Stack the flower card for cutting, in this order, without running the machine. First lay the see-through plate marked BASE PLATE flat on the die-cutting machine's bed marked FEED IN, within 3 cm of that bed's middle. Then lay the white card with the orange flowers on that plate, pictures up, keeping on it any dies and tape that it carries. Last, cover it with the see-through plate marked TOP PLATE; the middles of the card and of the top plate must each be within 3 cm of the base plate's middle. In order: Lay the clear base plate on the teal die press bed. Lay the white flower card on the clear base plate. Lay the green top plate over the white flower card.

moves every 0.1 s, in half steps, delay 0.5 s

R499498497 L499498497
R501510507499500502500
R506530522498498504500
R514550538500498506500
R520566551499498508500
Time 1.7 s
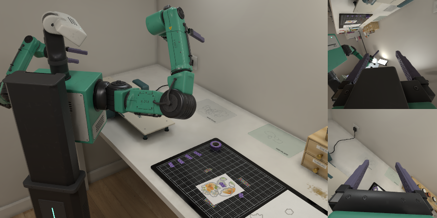C529 R529598560555550567583464458080e511618471 L405633616596508474527488596080e328659567

R521578559498498510500
R522582561497498512500
R522584563497498512500
R523584566498498510500
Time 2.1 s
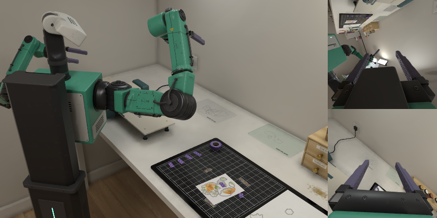C529 R531604565553552567585466459080e512620472 L405632616596508474527488596080e328659567

R523586566498498510500
R523586566498496510500
R523584564498496510500
R523584564497498512500
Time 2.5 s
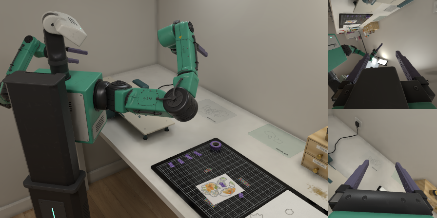C529 R536625581547558566588473461080e514620475 L405632616596508474526488596080e328659567

R522584563497498512500
R523584566498498510500
R523584566498498510500
R523584564498498510500
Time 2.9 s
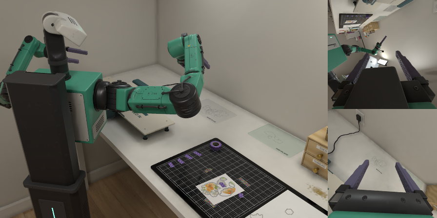C529 R542643595541564566591480464080e519621484 L405632616596509474526488596080e327659567

R523584564498498510500
R523584564498498510500
R523584566498498510500
R523584566498498510500
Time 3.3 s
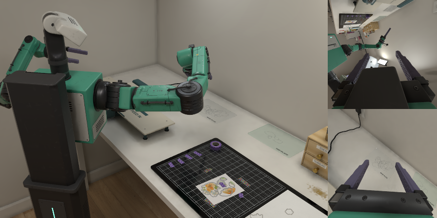C529 R546660608534568565593486465080e523626498 L405632616596509474526488596080e327659567

R521580560499498508500
R518572555499498508500
R516558545500498506500
R512542533500500504500
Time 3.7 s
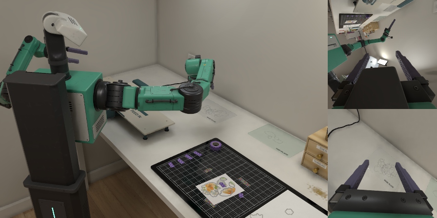C529 R552681625526573563594494468080e523635513 L405632616596509474526488596080e327659567

R508524518
R502508505
R500500500
hold
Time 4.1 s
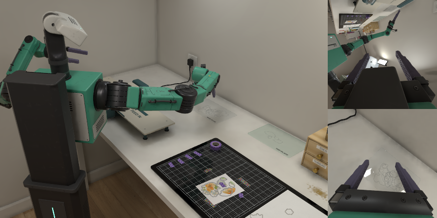C529 R556695635521575562595499469080e517644530 L406633616596509474526488596080e327659567

R498498499500500500500
L501500498
L507506494504502500500
L519514486513506499500e502500501
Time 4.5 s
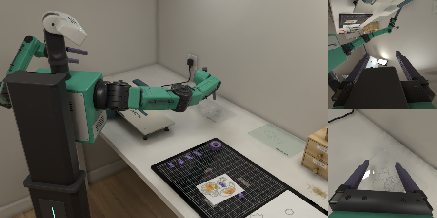C529 R557698638520575562595500469080e515645535 L405632616596509474527488596080e327659567

L531524478520510498500e499496502
L541534469526512495500e499498502
L551544460533516494500e500500500
L557556450538520492500e502500501
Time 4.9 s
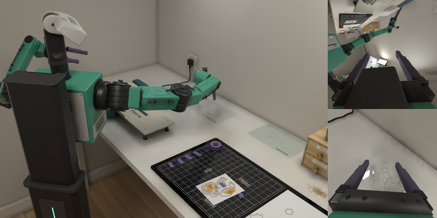C529 R557698638520576562595500469080e515645535 L407634616596509473528485595080e328659567

L560566438541522489500e500500500
L560576423544524483500e499502497
L556582411545526480500e497500497
L550586400544528477500e495500496
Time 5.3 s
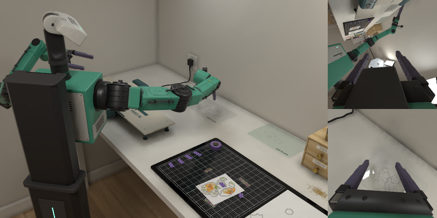C529 R557698638520576562595500469080e515646535 L415641610594512467535468588080e327659567

L541590389543528474500e497502497
L532588381540526471500e495500496
L521584377536524470500e493500495
R497496497 L510578372535522469500e494502493
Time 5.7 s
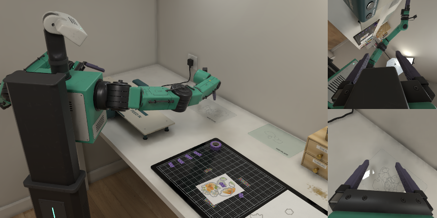C529 R557698638520576562595500469080e515645535 L429657594588513454543438565080e327659566

L499570372530518469500e492500492
L490558377526516469500e492500492
L485548385523512471500e494500493
L483536395520510473500e493500495
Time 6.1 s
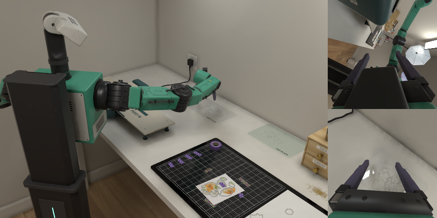C529 R557698638520576562595500469080e515646535 L437678566580510440535412532080e326659565

L482526408518508477500e495500496
L482520423515506480500e495500496
L482514439511504485500e495498496
L486508455508502490500e496498498
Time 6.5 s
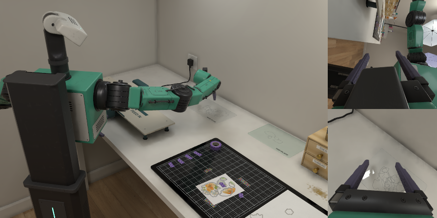C529 R557698638520575562595500469080e515645535 L435690540575504434515402512080e324660563

L490504472505502493500e498498499
hold
hold
hold
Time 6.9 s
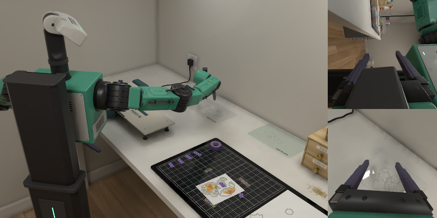C529 R557698638520575562595500469080e515645535 L432694525573500432502400502080e323660562

L499498497
hold
R496500498
R496504500
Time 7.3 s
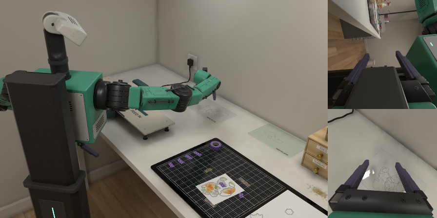C529 R557698638520576562595500469080e515645535 L431695523573500431500400500080e323660562

R496508500
R496508500500498500500
R494508500
R494508500
R494508500
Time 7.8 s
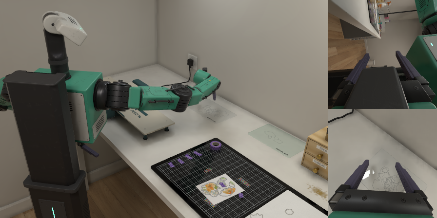C529 R557699638520575562595500469080e514646535 L431695522573500431500400500080e323660562

R494508500
R496508500500498500500
R496508498
R497508497
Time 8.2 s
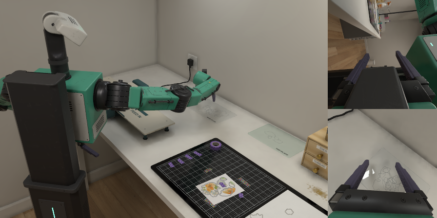C529 R556701638520576562595500470080e514647536 L431695522573500431500400500080e323660562

R499508497
R498508499
R496508498
R496510498
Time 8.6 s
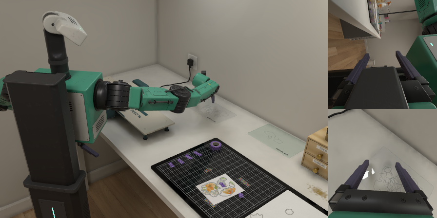C529 R555703639519576563596500471080e513648537 L431695522573500431500400500080e323660562

R499510497
R499508497
R498508499
R496512498
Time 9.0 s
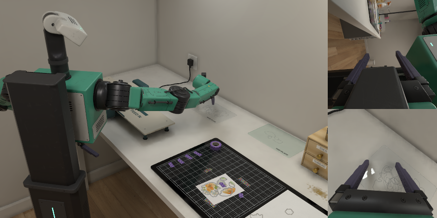C529 R555706639519576563596500471080e512649537 L431695522573500431500400500080e323660562

R496516498
R500500500
R498500499
hold
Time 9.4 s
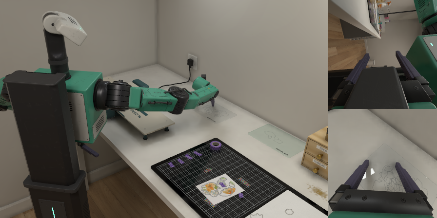C529 R555708639519575563596500471080e511650538 L431694522573500431500400500080e323660562

R497500497500500500500
hold
hold
R497508497 L515514495500500500486
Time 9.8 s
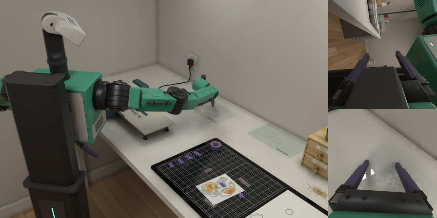C529 R556708639519575563596500471080e511650538 L431695522573500431500400500080e323660562

R499516497 L529528493500500500471e528536496
R500516494497504501500 L538534492
R501516487497506501500 L539534494500500500460
R502516484497508501500 L541536495502498501484
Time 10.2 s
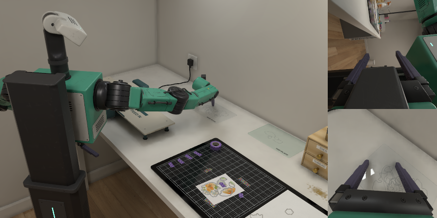C529 R556708639519575563596500471080e511650538 L431695522573500431500400500080e323660562

R502516479496510500500 L542536493502498501484
R504516476495512502500 L538534492
R504516476495512502500 L533528494
R503516477495512502500 L521516496
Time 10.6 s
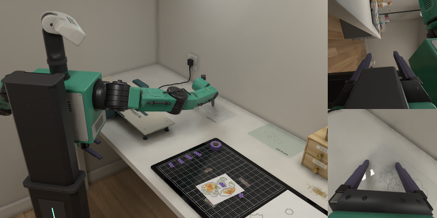C529 R555708639521574564595500469080e512650537 L437700521572499431499400501041e330668562

R503518477496510500500 L507506499
R504518476497510501500
R504516476495512502500
R504516476495512502500
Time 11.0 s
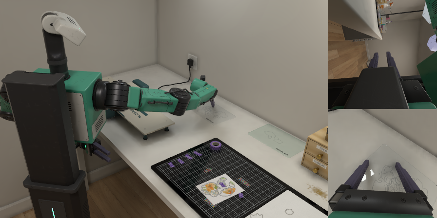C529 R556708635526574562592500461080e515649533 L446709519573499431499400500024e338674561

R505516478495512502500
R505516478495512502500
R503516477495512502500
R503516477495512502500
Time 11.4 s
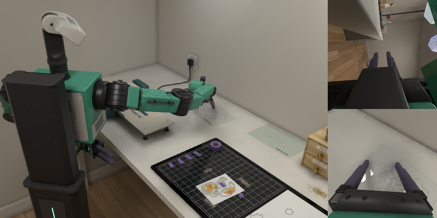C529 R556708632530573561589500455080e517647529 L447709519573499431499400500024e339674561

R503516477495512502500
R503516477495514502500
R501516477494514504500
R500518478494514504500
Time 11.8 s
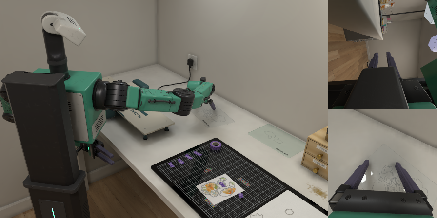C529 R557708629535574558585500448080e518646527 L447709519573500431499400500024e339674561

R500518478494514504500
R499518476494514504500
R499518476494514504500
R499518476493516506500
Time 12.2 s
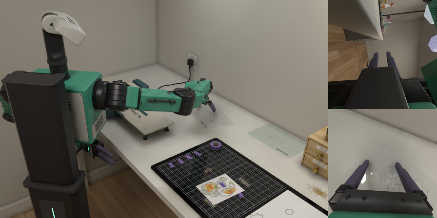C529 R557708625540575553580500440080e519644526 L447709519573500431499400500024e339674561

R497518475493518506500
R495518476493518506500
R495518476492518508500
R493516475492518508500
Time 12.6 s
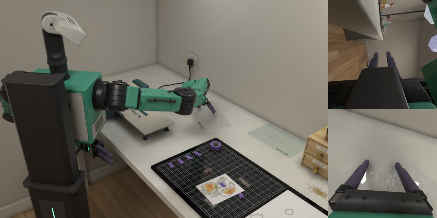C529 R557708623544576549574500433080e519643525 L447709519573500431499400500024e339674561

R493516475494520508500
R491516475494520508500
R489518474494520508500
R489518474494522508500
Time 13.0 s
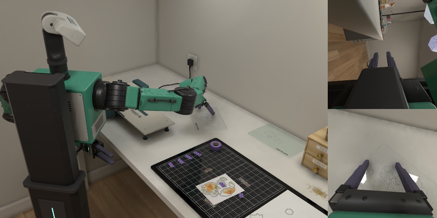C529 R556708619547578542566500425080e519643525 L447709519573500431499400500024e339674561

R487518473494524508500
R485518472494526510500
R483518469495526513500
R482518465495526513500
